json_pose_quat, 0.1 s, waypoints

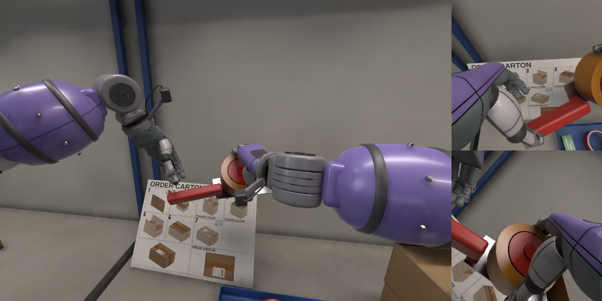R 618 32 368, 65 18 -74, 66 36 66, 96, tips 17 -13 122, 22 111 120, 4 106 126, -13 102 121. L 568 193 374, -15 -45 -88, -93 -25 28, 70, tips 15 -5 124, 21 -89 125, 4 -89 125, -12 -90 122. Base. Head 8 14. Camera 178 14 548, 96 14 -25, 15 -99 0
{"right": {"position": [0.618, 0.032, 0.368], "rotation": [0.241, 0.499, 0.789, 0.266], "gripper": 0.096, "thumb": [0.017, -0.013, 0.122], "index": [0.022, 0.111, 0.120], "middle": [0.004, 0.106, 0.126], "ring": [-0.013, 0.102, 0.121]}, "left": {"position": [0.568, 0.193, 0.374], "rotation": [0.232, 0.787, -0.566, 0.075], "gripper": 0.070, "thumb": [0.015, -0.005, 0.124], "index": [0.021, -0.089, 0.125], "middle": [0.004, -0.089, 0.125], "ring": [-0.012, -0.090, 0.122]}, "base": [0.000, 0.000, 0.000], "head": [0.147, 0.251]}

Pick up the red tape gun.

{"right": {"position": [0.617, 0.032, 0.369], "rotation": [0.239, 0.502, 0.788, 0.264], "gripper": 0.092, "thumb": [0.014, 0.016, 0.125], "index": [0.020, 0.076, 0.126], "middle": [0.006, 0.077, 0.125]}, "left": {"position": [0.568, 0.175, 0.368], "rotation": [0.230, 0.786, -0.568, 0.074], "thumb": [0.015, -0.004, 0.124], "middle": [0.004, -0.090, 0.125]}}
